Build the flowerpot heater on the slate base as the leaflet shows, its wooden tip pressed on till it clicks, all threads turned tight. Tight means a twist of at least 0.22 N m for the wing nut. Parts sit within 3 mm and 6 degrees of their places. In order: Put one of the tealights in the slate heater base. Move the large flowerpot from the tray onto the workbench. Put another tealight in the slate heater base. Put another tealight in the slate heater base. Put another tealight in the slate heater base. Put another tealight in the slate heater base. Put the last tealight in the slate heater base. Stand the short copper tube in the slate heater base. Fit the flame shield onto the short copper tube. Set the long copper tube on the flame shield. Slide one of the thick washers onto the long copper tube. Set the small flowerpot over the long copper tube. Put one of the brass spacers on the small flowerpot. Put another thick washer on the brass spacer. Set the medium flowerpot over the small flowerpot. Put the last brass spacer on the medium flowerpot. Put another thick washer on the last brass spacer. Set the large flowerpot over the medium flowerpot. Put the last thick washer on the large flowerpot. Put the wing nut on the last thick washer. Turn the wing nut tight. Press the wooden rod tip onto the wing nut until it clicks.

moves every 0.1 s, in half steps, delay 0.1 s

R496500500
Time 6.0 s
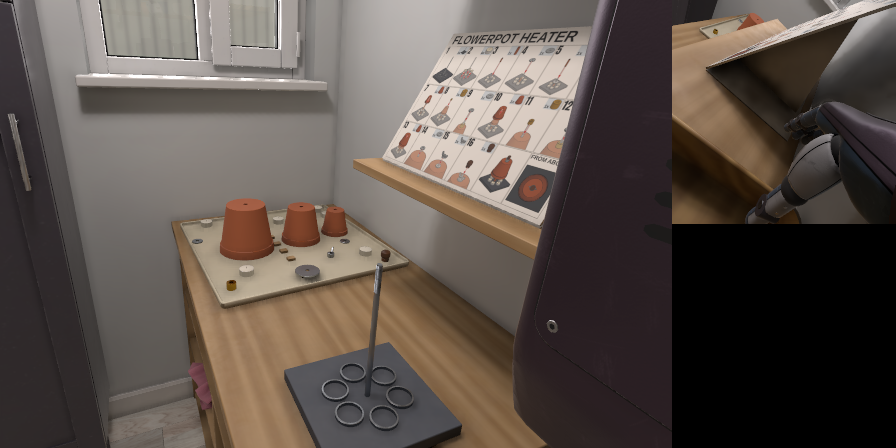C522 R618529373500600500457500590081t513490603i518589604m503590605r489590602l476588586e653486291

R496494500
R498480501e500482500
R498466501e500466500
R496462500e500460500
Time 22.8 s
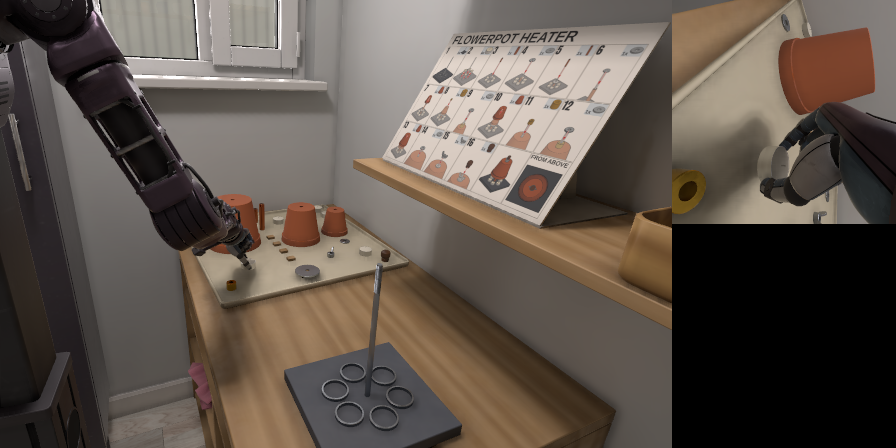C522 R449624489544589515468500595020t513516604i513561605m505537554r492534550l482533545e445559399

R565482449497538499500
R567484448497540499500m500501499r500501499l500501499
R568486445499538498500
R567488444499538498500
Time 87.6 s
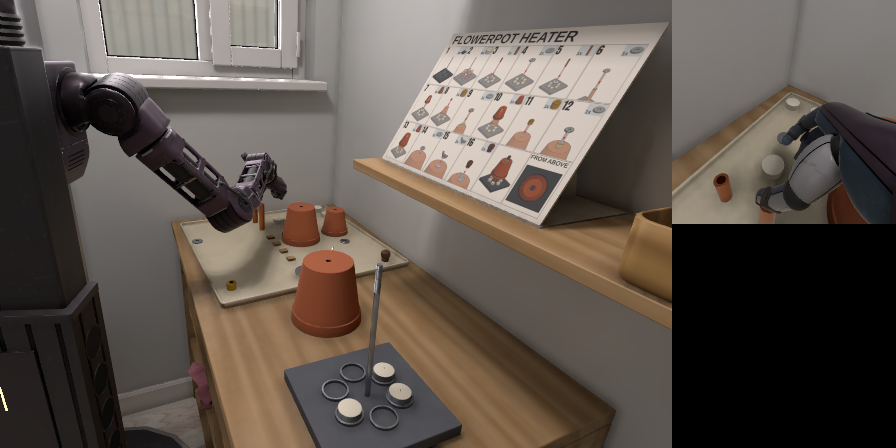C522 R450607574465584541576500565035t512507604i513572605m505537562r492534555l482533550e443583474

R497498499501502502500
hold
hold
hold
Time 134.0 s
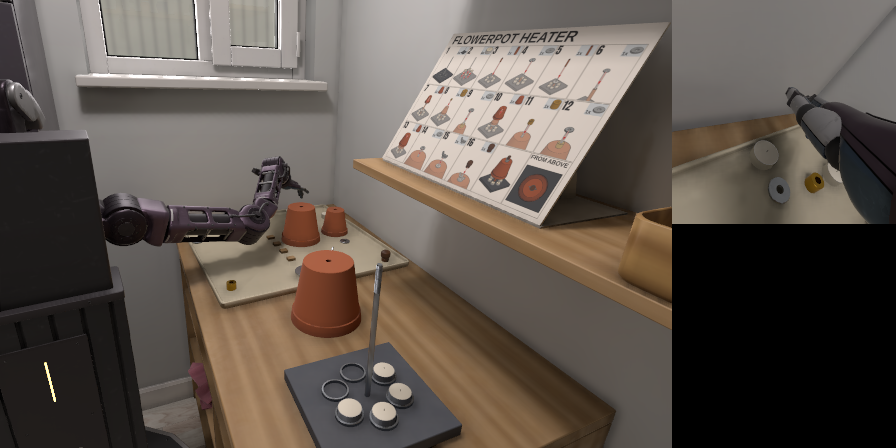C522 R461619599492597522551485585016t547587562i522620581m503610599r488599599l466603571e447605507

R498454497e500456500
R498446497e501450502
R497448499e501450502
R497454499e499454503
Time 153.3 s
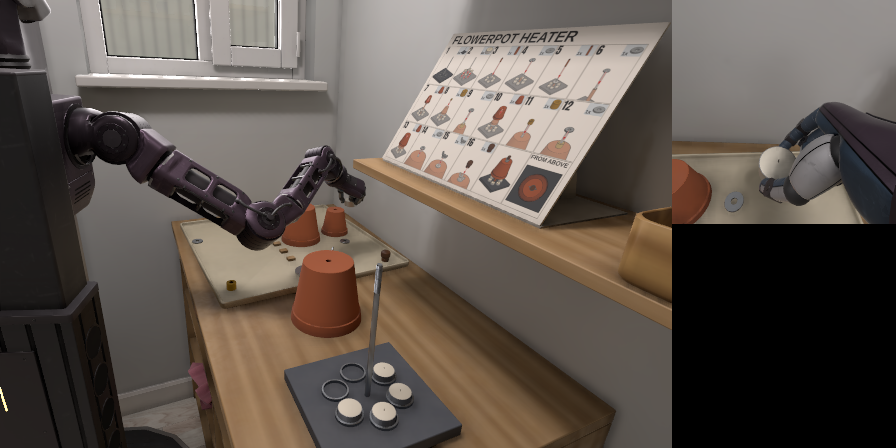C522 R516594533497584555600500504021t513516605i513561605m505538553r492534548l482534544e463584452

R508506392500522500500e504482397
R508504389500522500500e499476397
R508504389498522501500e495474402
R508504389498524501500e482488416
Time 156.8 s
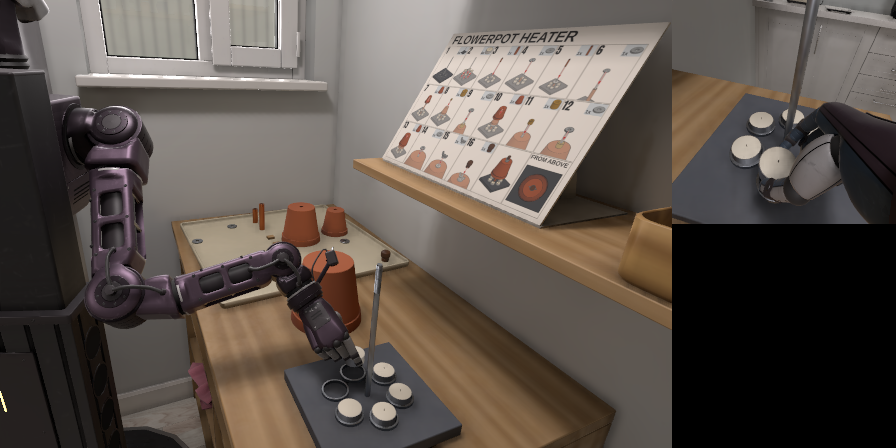C522 R513619396552584516530500405021t513516605i513561605m505538553r492534548l482534544e418594394

R498514501498500504500
R499528498497500506500t500513498r500501499l500501499
R498526501498500505500
R498516501
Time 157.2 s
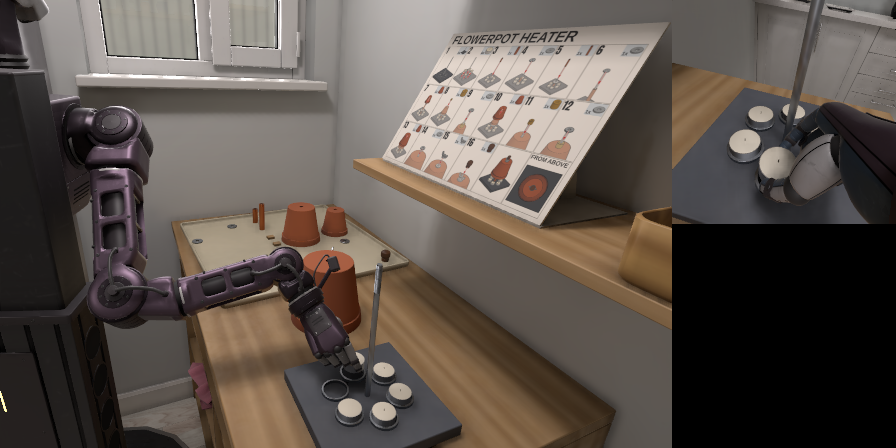C522 R513623396549586515530500405021t513516605i513561605m505538553r492535547l482534543e419594395

R497508502
R497506502
R498506501
R498508501
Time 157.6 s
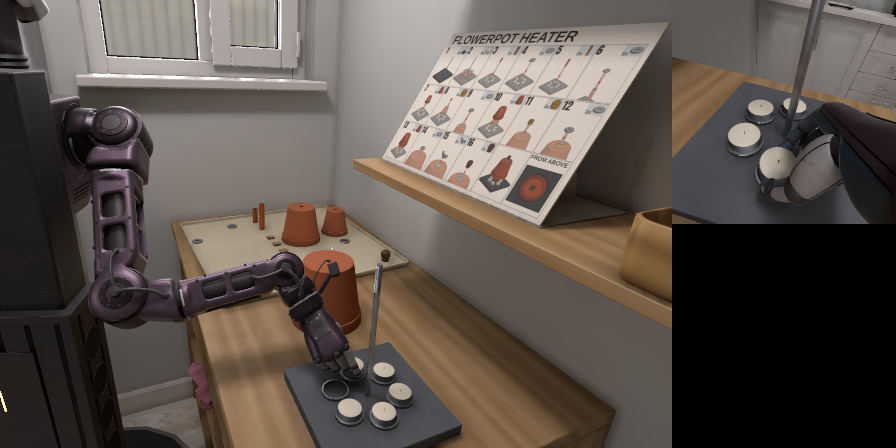C522 R513625396549586515530500405021t513516605i513561605m505538553r492535547l482535543e418595396

hold
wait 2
Rt500507499i500494499
R499496503t500499500i500499500
Rt500498500i500502500
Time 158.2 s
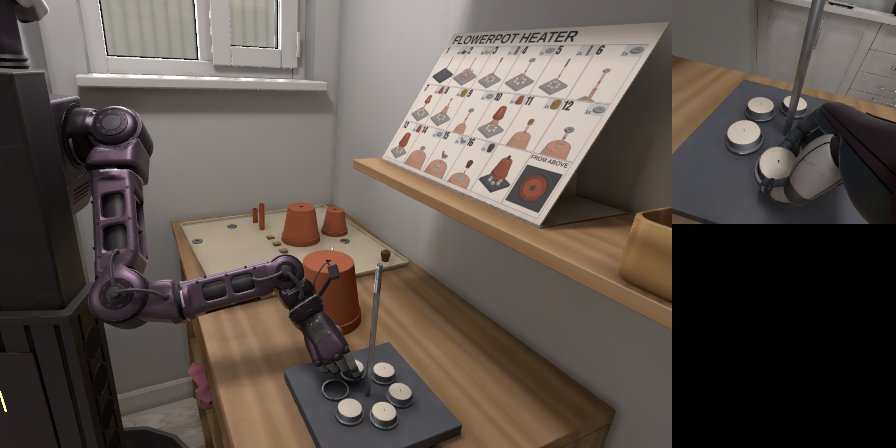C522 R513626396549586515530500405021t512516605i513561605m505538553r492535547l482535543e418595396

R498494501t500496500i500504500
R498486501t500495500i500506500m500499502r500500501l500500501
R498476501t500496500m500500505r500498503l501498502
R498472501t500498500m500500505r500499505l500498504
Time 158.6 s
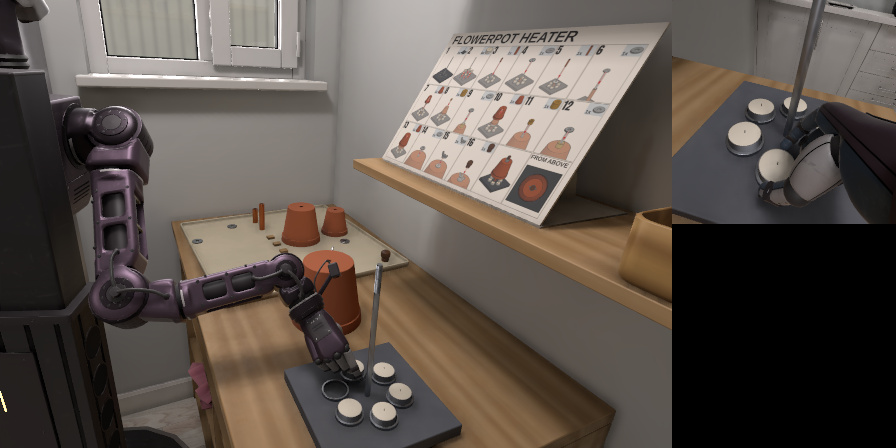C522 R513625396549586515530500405027t512512605i512566605m505537553r492535547l482535543e418595396

R497472502m500500505l500499503e505486488
R497482502t500501500m500500504r500500502
Rm500500504r500500502l500500501
Rl500500501
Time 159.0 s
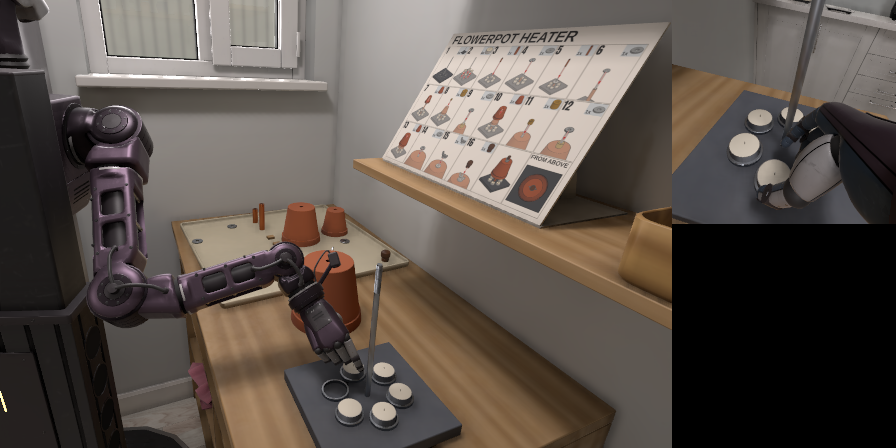C522 R513620396549586515530500405030t512510605i512568605m505537560r492534552l482533547e419593394

R499498503r500500502l500500501
Rr500500502l501500503
R498494505499496498500t500496500i500503500
R501488513496490498500
R503480526494480497500i500503500
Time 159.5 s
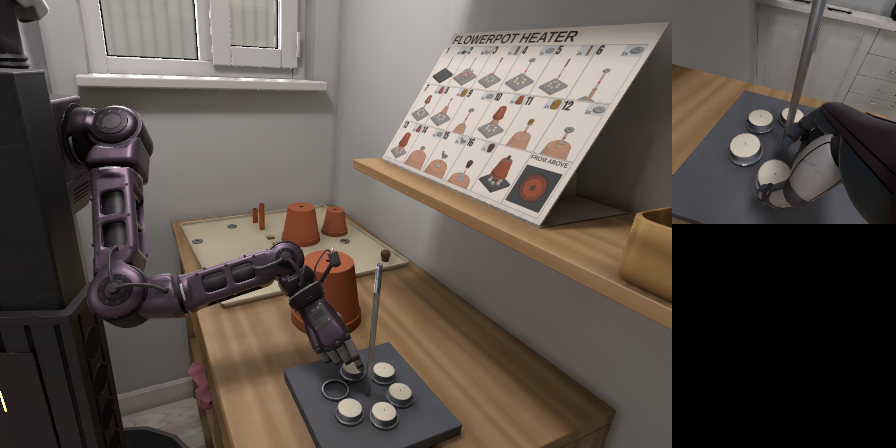C522 R513620396549586516531500405030t512510605i512569605m505537562r492534555l482533550e419593394

R505472536491472496500
R506464543491466496500
R508462546490464494500
R511462547490462494500
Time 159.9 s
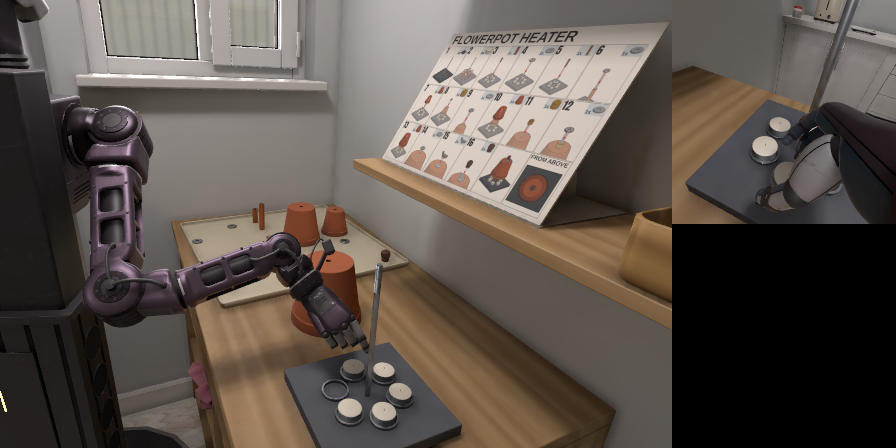C522 R515614403548586520548493413035t512507605i512572605m505537562r492534555l482533550e419590391

R509462548490462494500
R509460548490462494500
R509460548490464494500e512494498
R509460548490464494500e513510511
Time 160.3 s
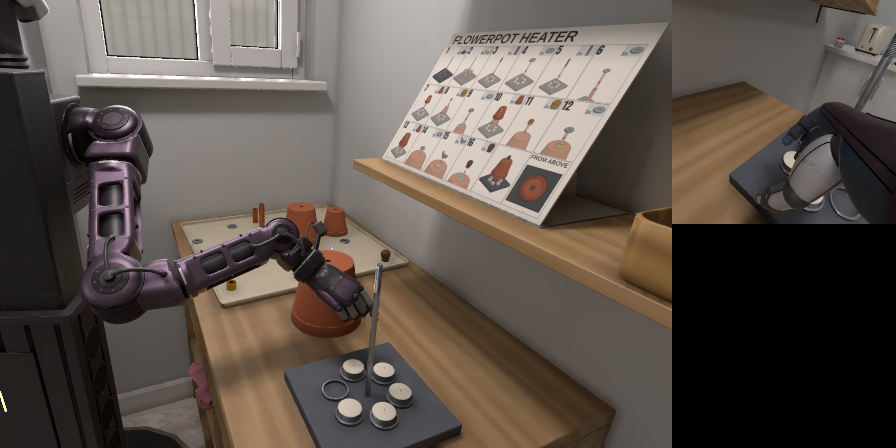C522 R517607413545586526569485430035t512507605i512572605m505537562r492534555l482533550e421585388

R509460548490462494500e514514517
R509462548489462493500e516510516
R506464547489464493500e517512518
R503468546490464494500e520510519
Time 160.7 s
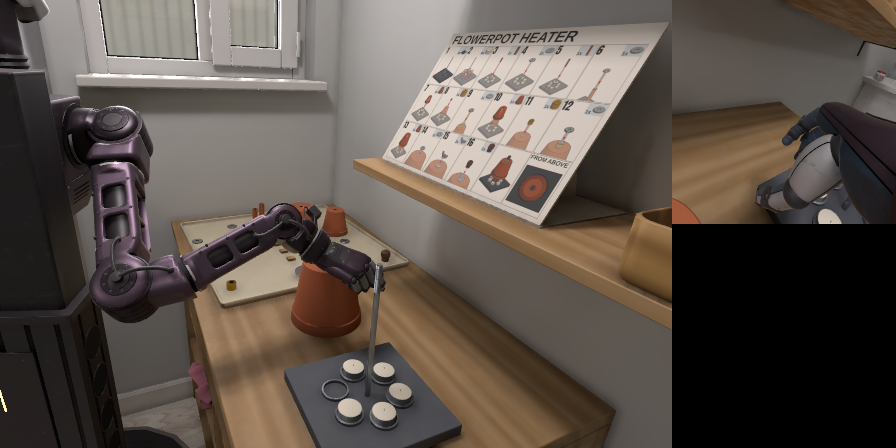C522 R519599423540586531585477452035t512507605i512572605m505537562r492534555l482533550e424587390

R503468549490462494500e520502511
R500472548490462494500e522500510
R497474548490464494500e521496509
R495476551489464493500e521500513
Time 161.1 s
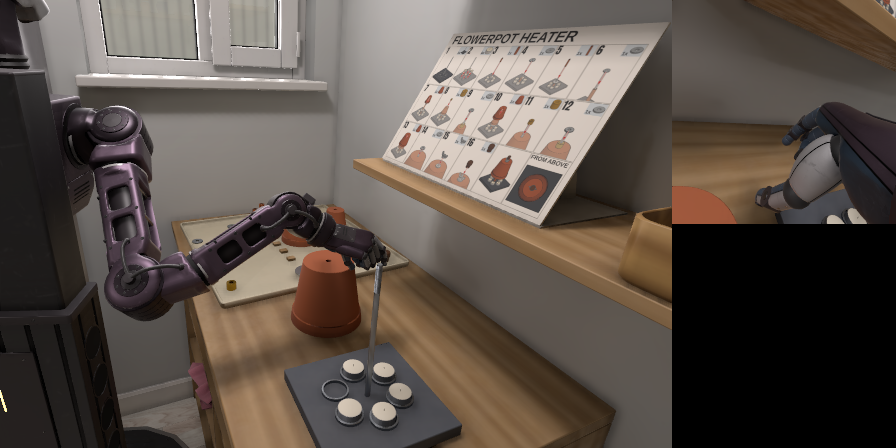C522 R520592433535587534593471478035t512507605i512572605m505537562r492534555l482533550e428588393

R490478556487464494500e523496508
R482482570487464494500e524492505
R472484589488464491500
R462488602487466489500
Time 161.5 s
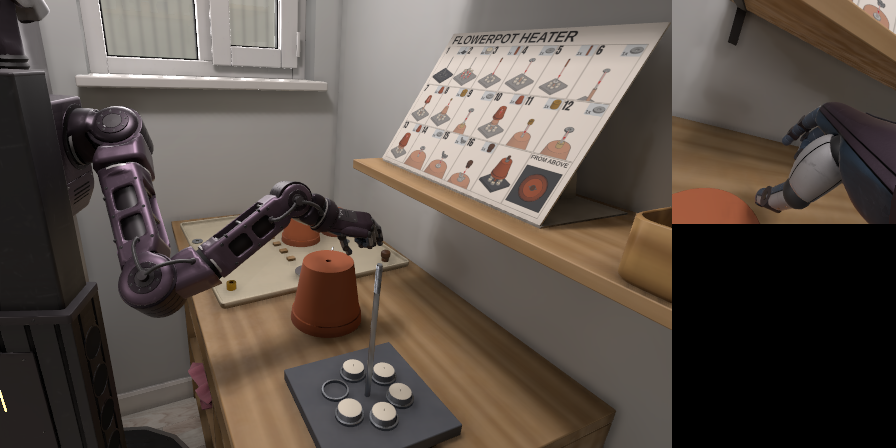C522 R518588445530589535594466506035t512507605i512572605m505537562r492534555l482533550e432588395

R454498605487468489500
R446508604487468489500
R443512602487468489500
R442514600488470491500
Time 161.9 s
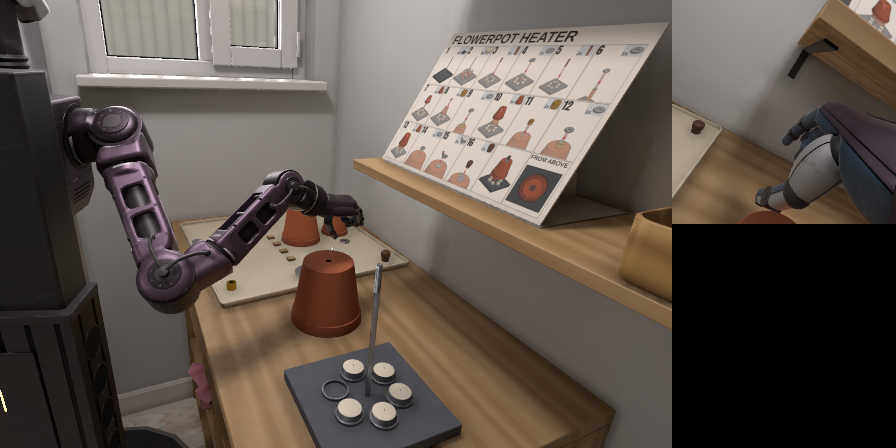C522 R510588466529590533586461531035t512507605i512572605m505537562r492534555l482533550e437588399

R442514600488470491500
R442516600488470491500
R441516598488468491500
R442514600488468491500e542494541
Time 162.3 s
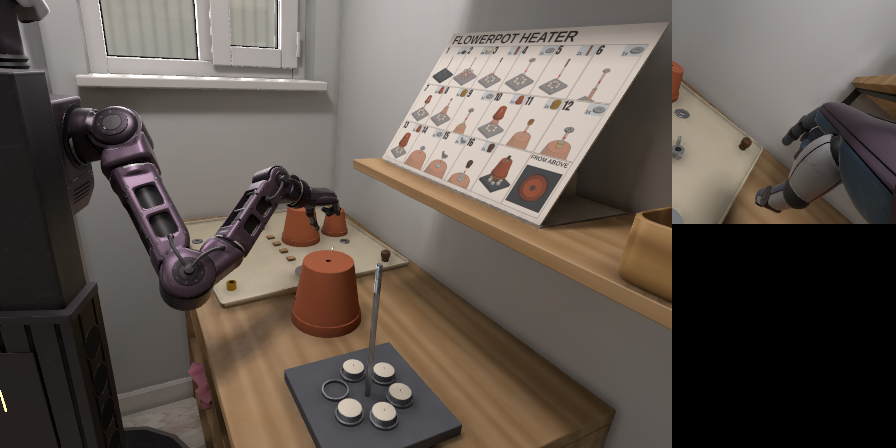C522 R498591486529591531575459552035t512507605i512572605m505537562r492534555l482533550e442591406

R442514600488470491500e550484543
R441516598487470489500e550484552
R441516598487470489500
R442514600488468491500
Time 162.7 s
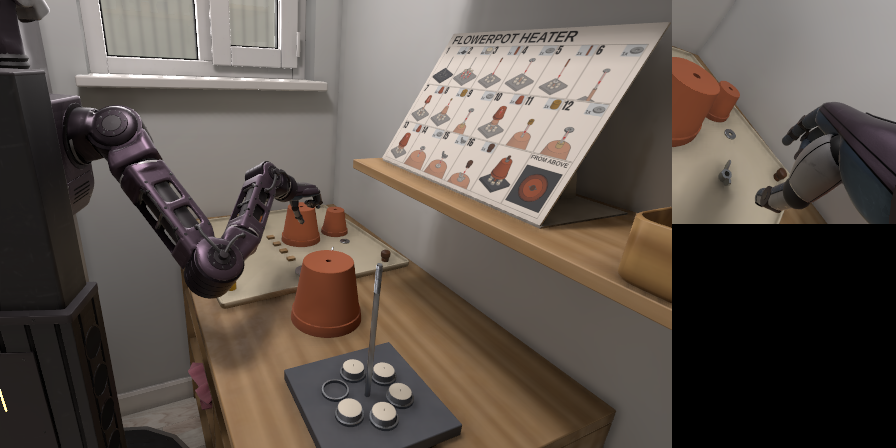C522 R486594507529591528558460571035t512507605i512572605m505537562r492534555l482533550e451589416

R442514600488468491500
R442516597488470491500
R442516597488470491500e541472585
R442516597488470491500
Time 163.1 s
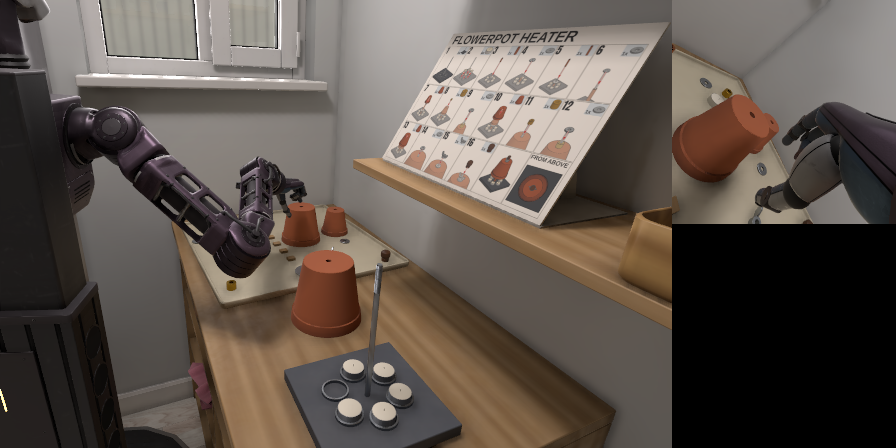C522 R474598528530592526537464585035t512507605i512572605m505537562r492534555l482533550e460587432

R443516599488470491500
R443514599486470492500
R442514597488470491500
R450516595488468491500
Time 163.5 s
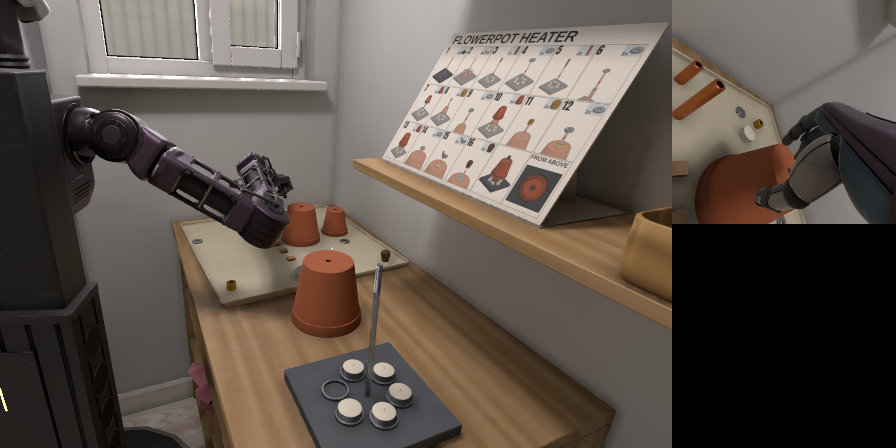C522 R462602548531592524515471594035t512507605i512572605m505537562r492534555l482533550e466579453

R464518594488466491500
R494524586485476490500
R534534575480490486500
R565540557479502484500
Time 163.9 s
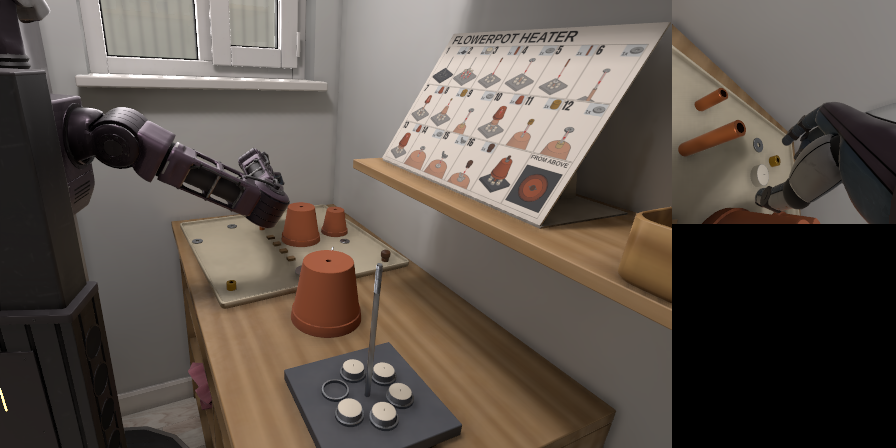C522 R456606567534592520494481598035t512507605i512572605m505537562r492534555l482533550e463577472

R581540541479506484500
R578534527483506487500
R558524518488506491500
R534514511494504494500
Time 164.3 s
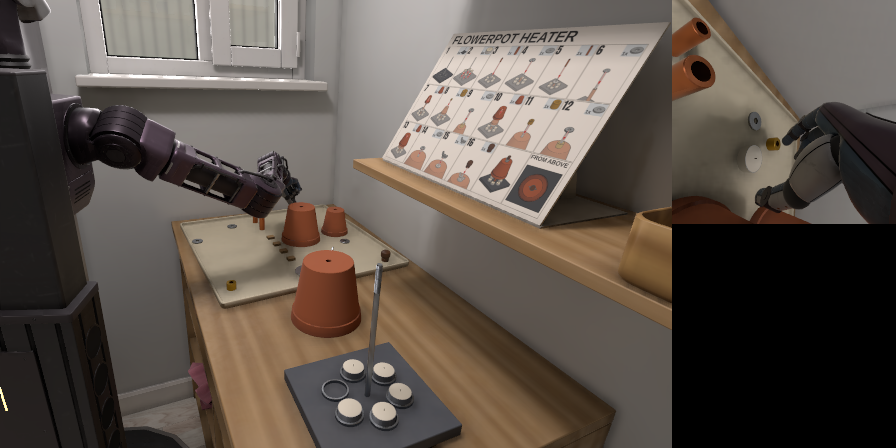C522 R472614576544590505495497600035t512507605i512572605m505537562r492534555l482533550e457576484

R512506505498502497500
hold
hold
hold
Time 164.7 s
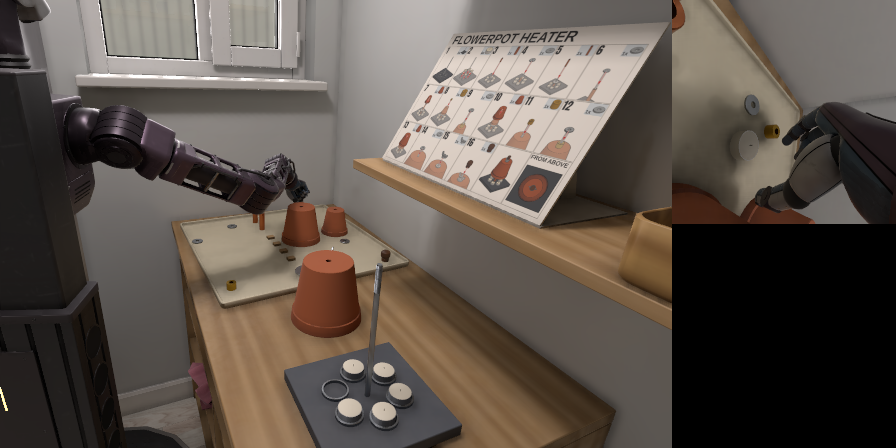C522 R477616578547588501496500600035t512507605i512572605m505537562r492534555l482533550e455576487

hold
R498500497
hold
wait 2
R497514511
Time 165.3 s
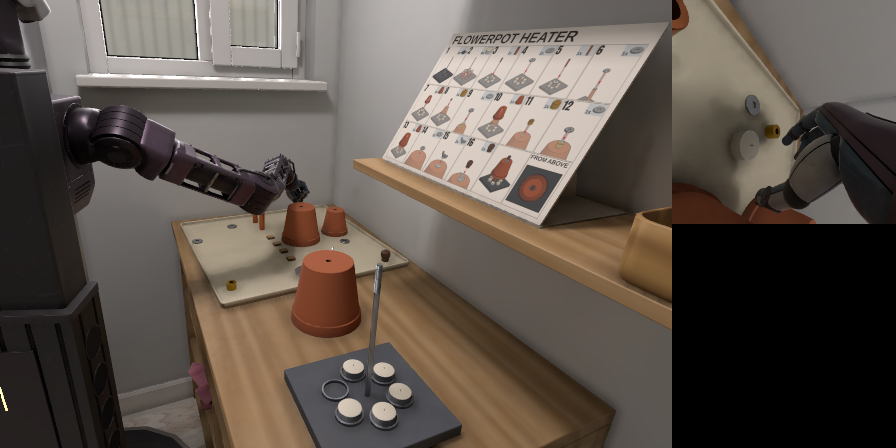C522 R476616578547588502496500600035t512507605i512572605m505537562r492534555l482533550e455576487

R497532523
R496542530
R496544525
R496542514
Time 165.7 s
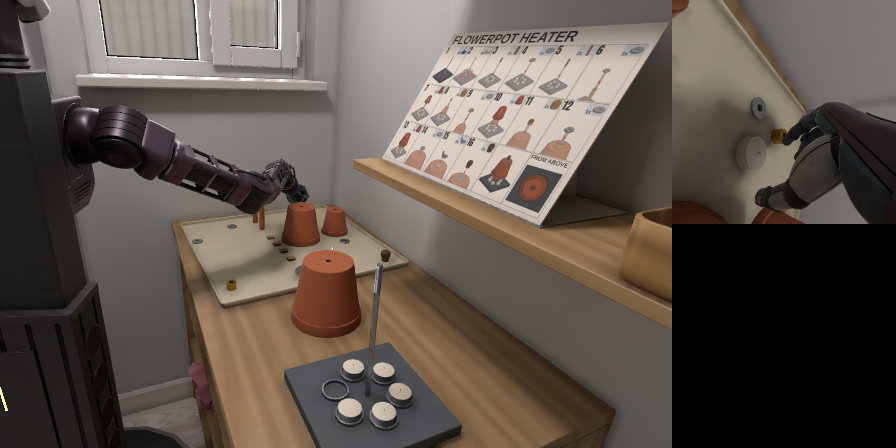C522 R476622582547588501496500600035t512507605i512572605m505537562r492534555l482533550e450577492

R498534504
R499518498
hold
hold
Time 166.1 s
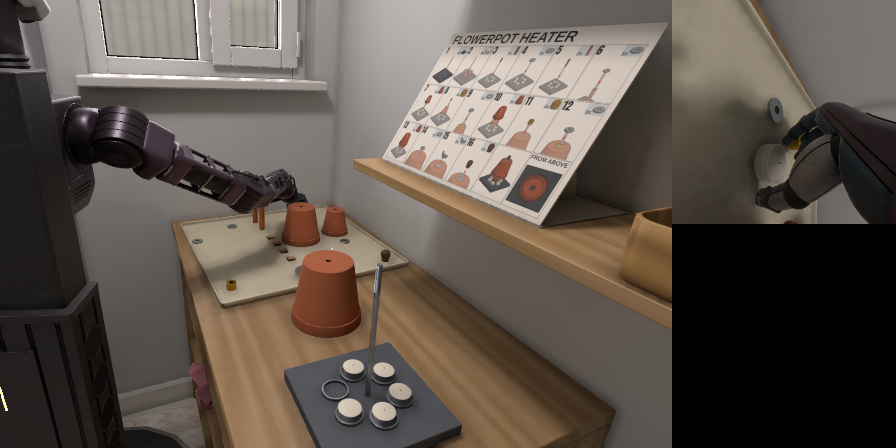C522 R476630584547588501496500600035t512507605i512572605m505537562r492534555l482533550e446579495

R499498498
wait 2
R497500499t500504500i500495500
R498502501
R498502501i500495500
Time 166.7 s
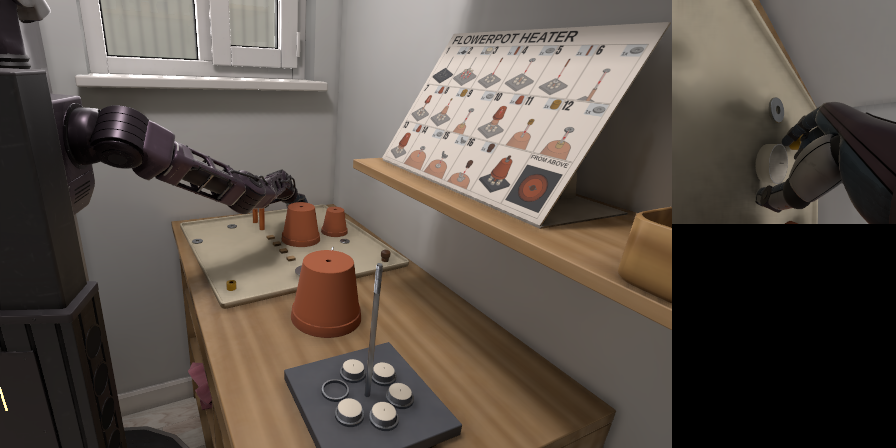C522 R476630584547588502496500600032t512508605i512569605m505537562r492534555l482533550e446579495

Rt500504500i500495500
Ri500495500
Rt500504500i500495500
Rt500504500i500495500
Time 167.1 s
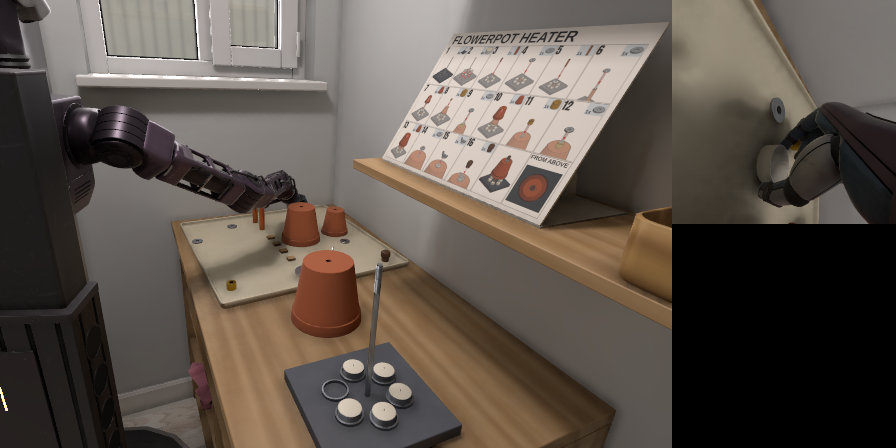C522 R476630584547588502496500600025t512513605i512563605m505537562r492534555l482533550e445579496

Rt500504500i500495500
Rt500503499i500497499
Rt501507499i501493499m500500499r500500499l500500499
Rt501512498i502489498m500500497r500500497l500500498
Rt501513498i502488498
Rt501514498i502487497m500500497l501500498
Ri501487497m500500497r500500498l501500498
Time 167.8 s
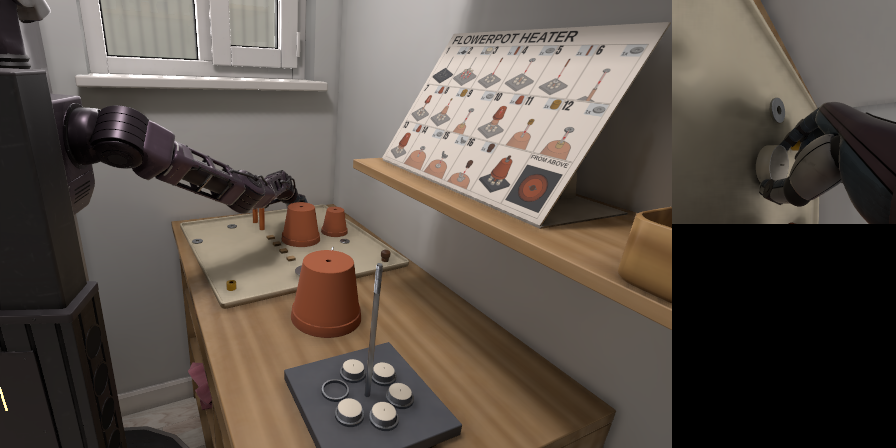C522 R476630584547588502496500600021t513515605i513560605m505537560r492534553l482533548e445579496

R497494499r500500498
R498478497m500500497r500500498l500500498
R500458496
R514440488m500500498r499500498l500500498
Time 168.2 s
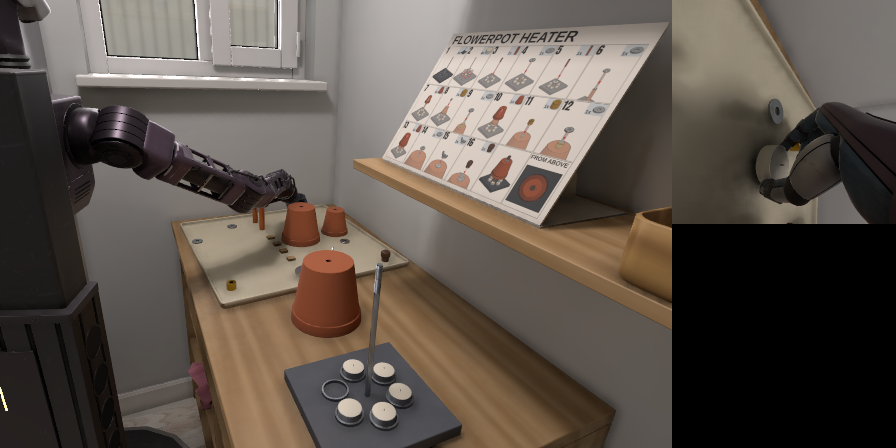C522 R476629584547588502496500600021t513515605i513560605m505537557r492534551l483533546e446578495

R528426480500502500500m500500498r499500498
R544418468500506500500
R553416460500506500500
R557416458500506500500m500501499r500501499l500501499
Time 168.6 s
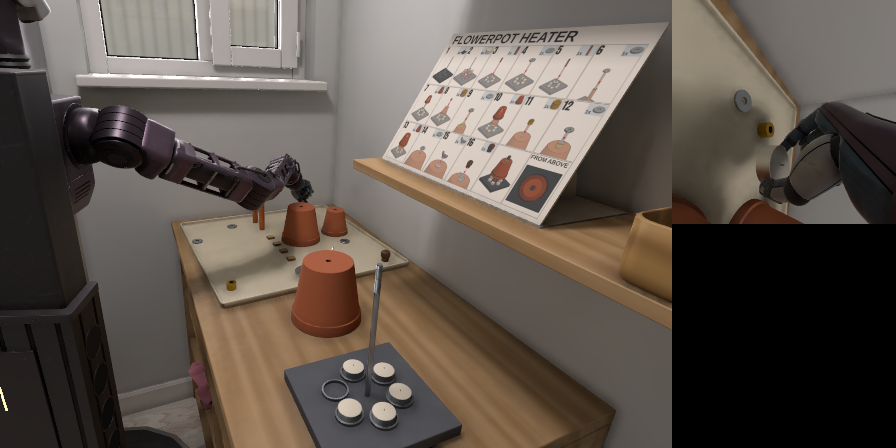C522 R481615581547588501498500600021t513515605i513560605m505537554r491533549l482533544e454574491

R554420462500506500500
R542436469
R528454477500504500500
R514478488
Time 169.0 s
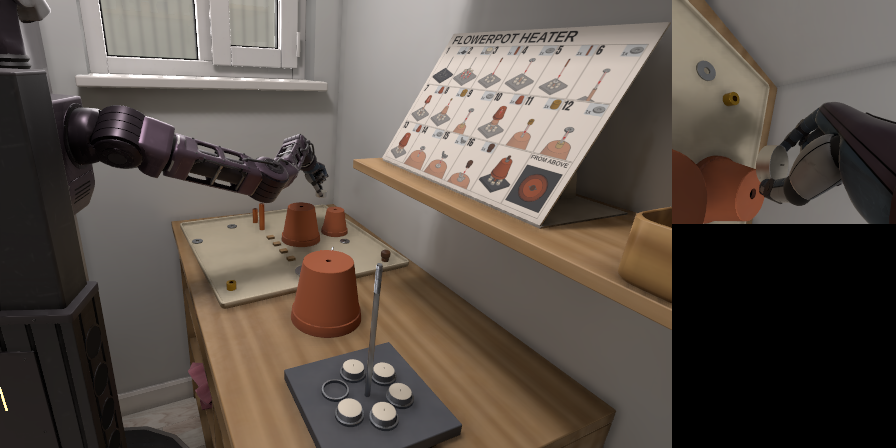C522 R493599573547588500502500600021t513515605i513560605m505538553r492534548l482534544e462567485

R502492496
hold
hold
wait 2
R497498499e490516506
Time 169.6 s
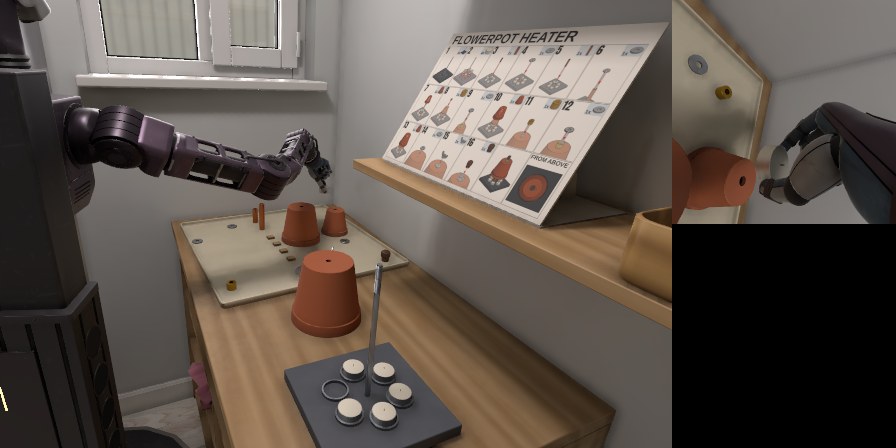C522 R495596572547588499503500600021t513515605i513560605m505538553r492534548l482534544e463565484

Re484524509
Re483524510
hold
R499498498
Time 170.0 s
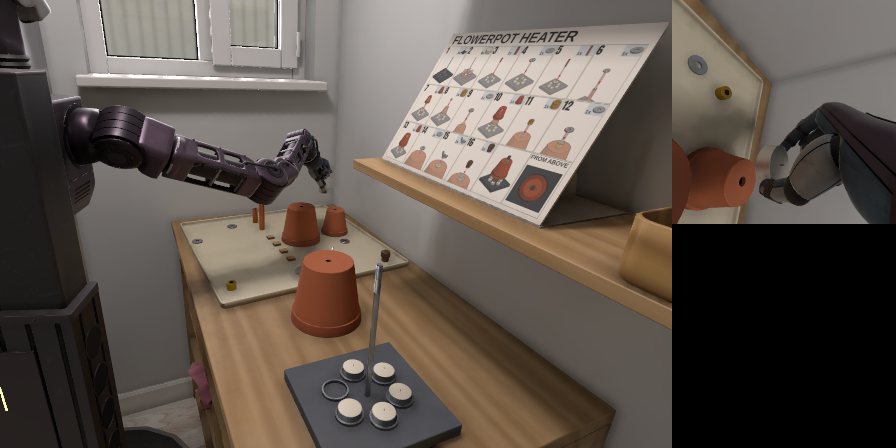C522 R495596572547588499503500600021t513515605i513560605m505538553r492534548l482534544e460569485

R499498498499500498500
hold
hold
R502498478
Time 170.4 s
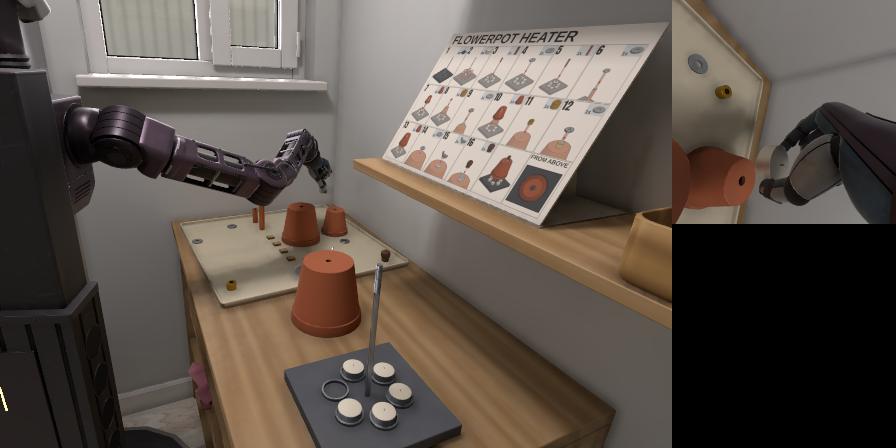C522 R495596572547588498503500600021t513515605i513560605m505538553r492534548l482534544e460569486

R506496453500502500500
R510494425500504500500e536502426
R514494407501504502500e542496407
R514494395500504500500e539494395
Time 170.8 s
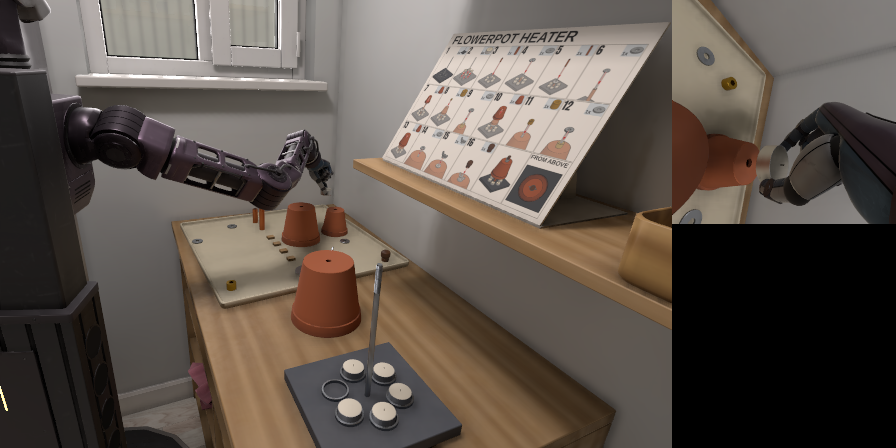C522 R496596563547588498504500600021t513515605i513560605m505538553r492534548l482534544e465570477

R512492392498504501500e527500397
R512492392498506501500e507522406
R516494390498506501500e498526407
R517496389498506501500e498512403
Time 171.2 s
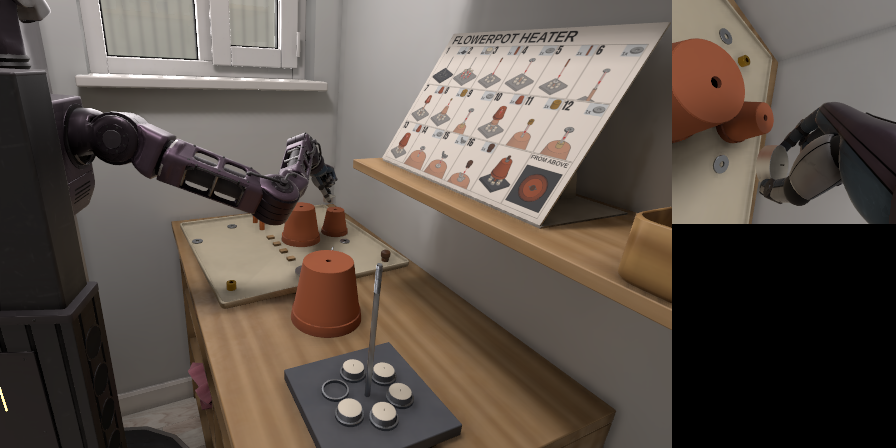C522 R500595541547588497507499600021t513515605i513560605m505538553r492534548l482534544e470571455

R518494386497506499500e499494397
R519492388497508499500e490498402
R519492388e479510411
R518494391500506500500e469520417
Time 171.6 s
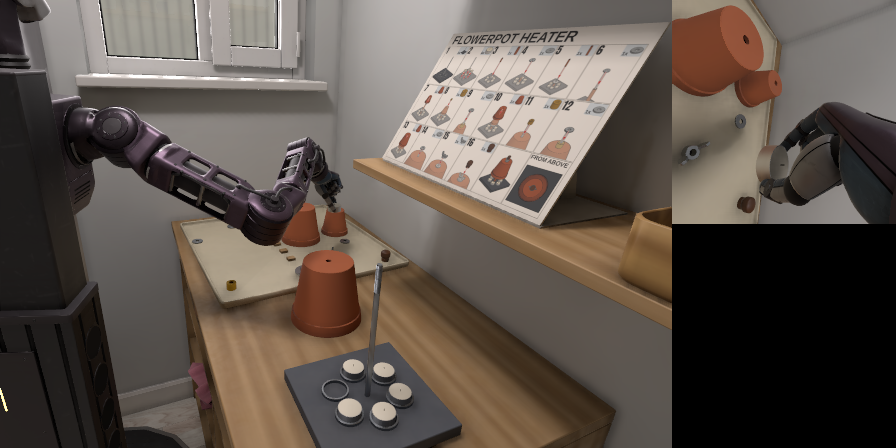C522 R504593518547588495511500599021t513515605i513560605m505538553r492534548l482534544e469573435

R517496389500508500500
R517496389
R517496389497506499500
R518494391497506499500
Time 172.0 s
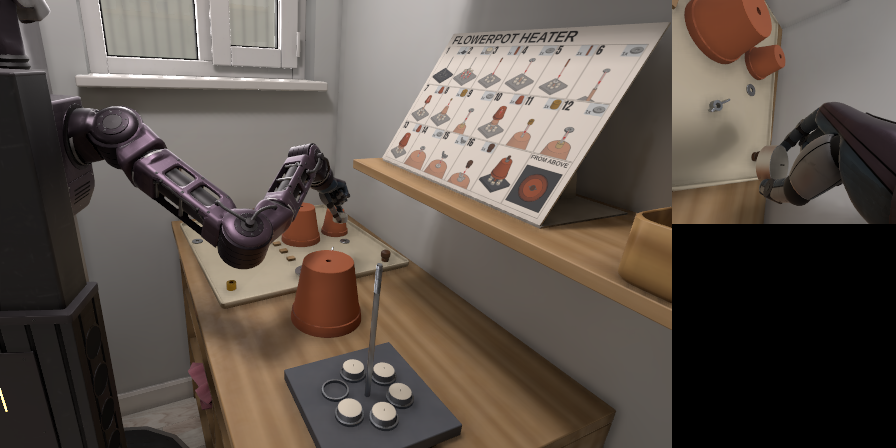C522 R508592495547588494515499599021t513515605i513560605m505538553r492534548l482534544e461577418

R518494391498506501500
R517496392498506501500
R517496392500506500500
R518494391500506500500
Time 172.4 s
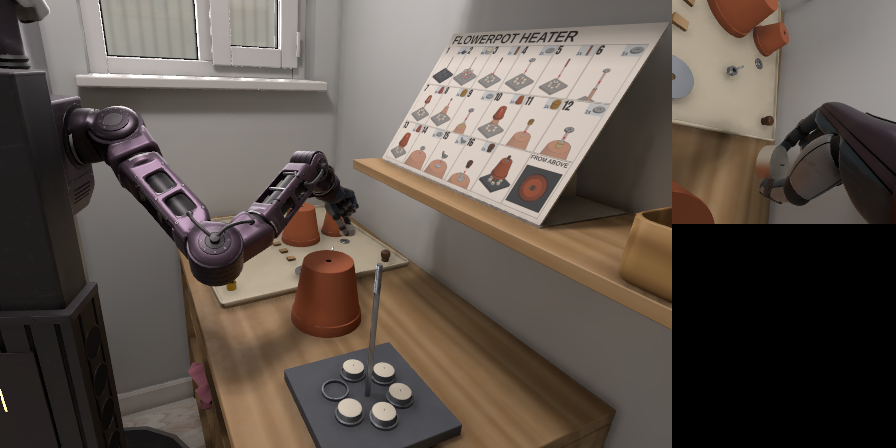C522 R512591471546588491519500598021t513515605i513560605m505538553r492534548l482534544e452578404

R518494391498506501500
R514500391497506499500
R509506394499506498500
R502514393500506500500
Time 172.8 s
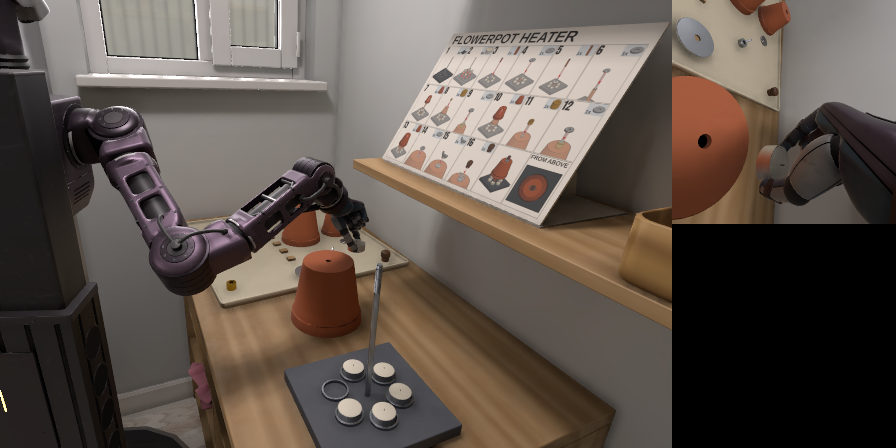C522 R515591448546588490522500597021t513515605i513560605m505538553r492534548l482534544e443576394

R495524395500506500500
R488536399e450520485
R482544404497504499500e449528492
R477552407498504501500
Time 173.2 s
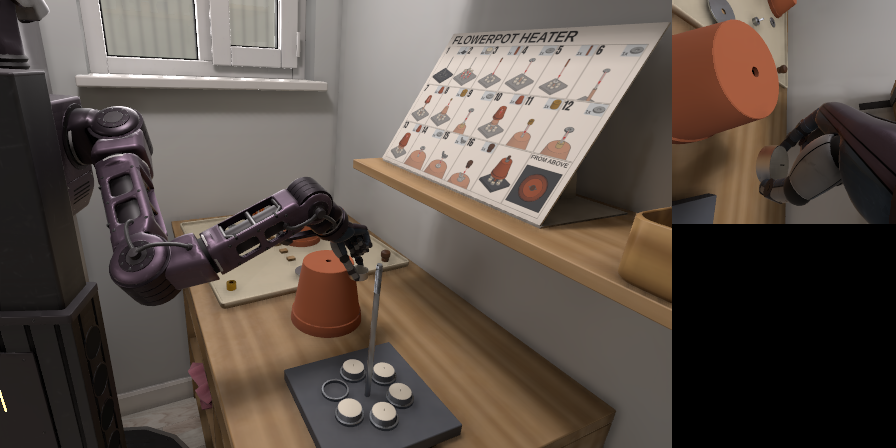C522 R515595425546588488526499597021t513515605i513560605m505538553r492534548l482534544e433578388

R475554408498504501500
R474552409500504500500
R474552409499504498500
R475552411497504499500t500513497r500501499l500501499
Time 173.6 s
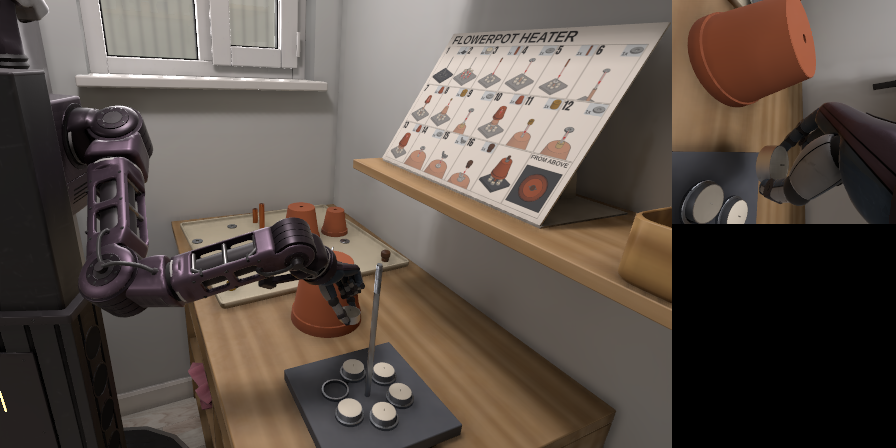C522 R510607406545588487528500596021t513515605i513560605m505538553r492534548l482534544e422581385

R476550417498504501500
R481538435
R486526455500502500500
R493512479
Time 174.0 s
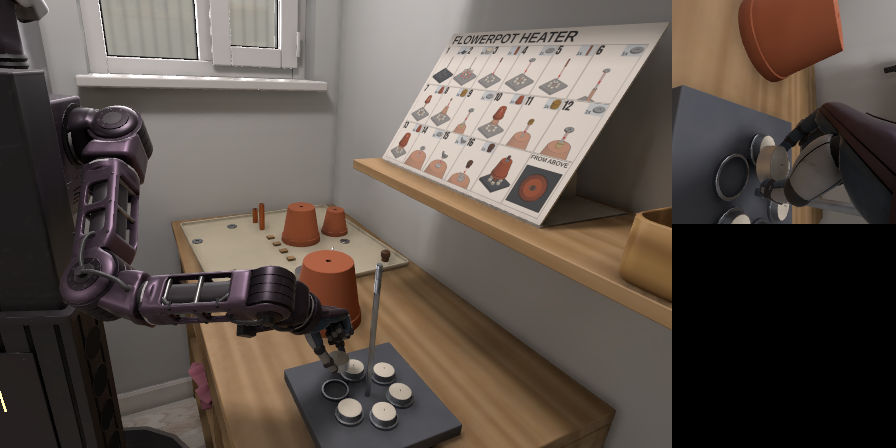C522 R506617388545588486530500595021t512515604i513560605m505538553r492535547l482535543e417582384

hold
hold
hold
hold
hold
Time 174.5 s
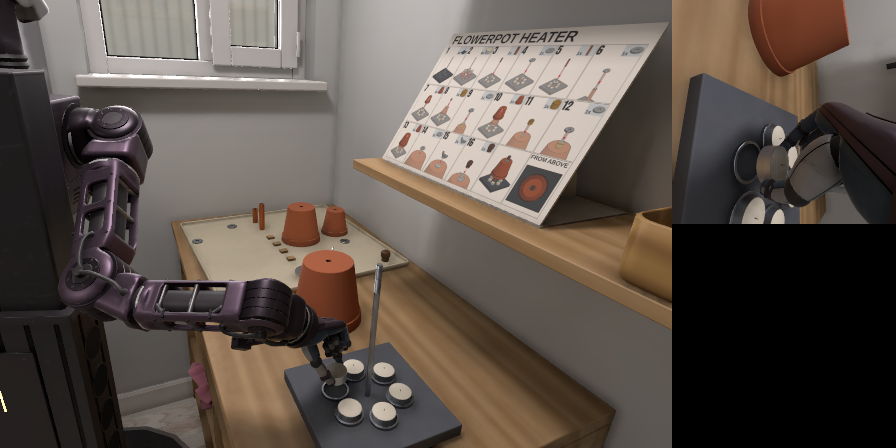C522 R505619385545588486531500595021t512515604i513560605m505538553r492535547l482535543e417582384

R498498504
hold
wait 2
R497512502499500498500
R497524502
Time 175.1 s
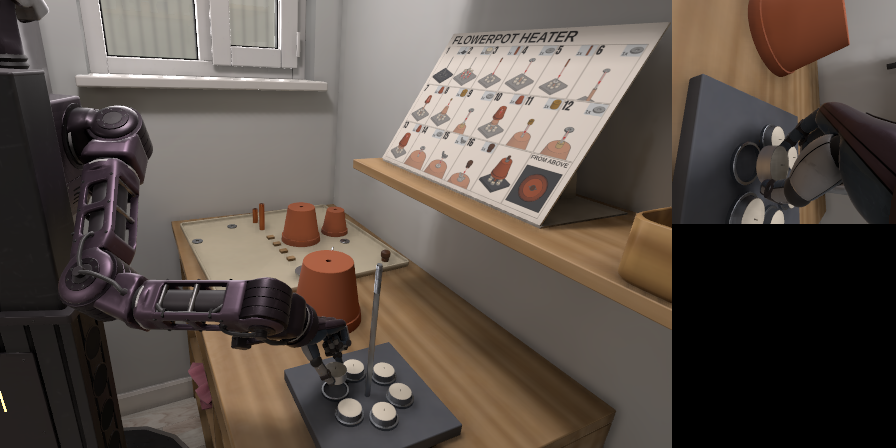C522 R505619386545588486531500595021t512515604i513560605m505538553r492535547l482535543e417582384

R497526502501500497500
R498518501
R498512501
R498506501
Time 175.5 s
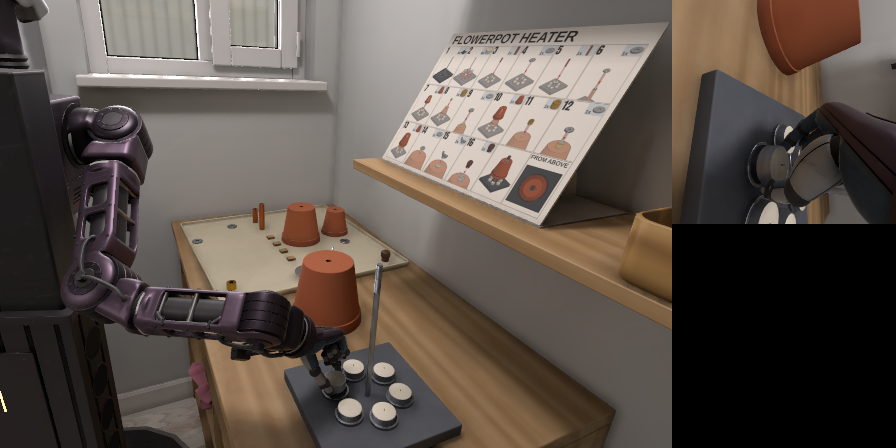C522 R505624386546588486531499595021t512515604i513560605m505538553r492535547l482535543e416585386

R497504502
R497504502
R498506501
R499506503
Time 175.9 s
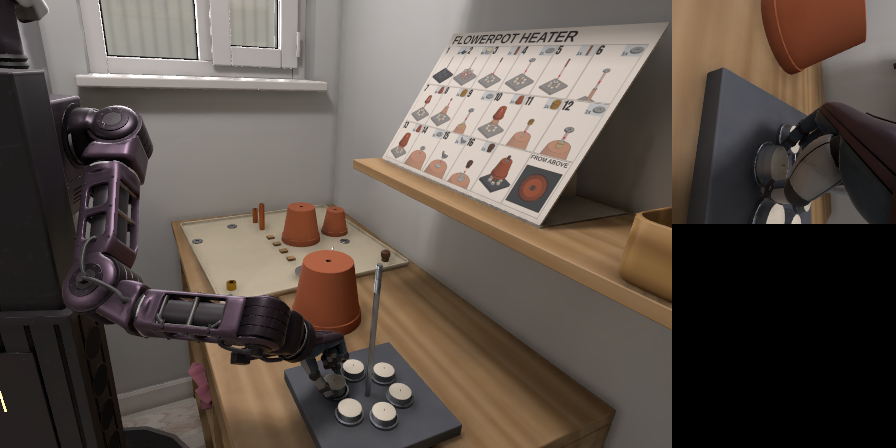C522 R505625386546588486531499595021t512515604i513560605m505538553r492535547l482535543e416585386

Rt503513498r500501500
hold
hold
Rt502506500i501493499
